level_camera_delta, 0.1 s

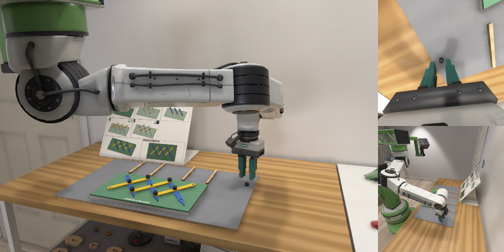R 179 411 921, -1 100 0, -81 0 59, 25. Base. Camera 461, -1 25 97, 100 4 0

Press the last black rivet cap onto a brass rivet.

R500501501500500500500 B500500500
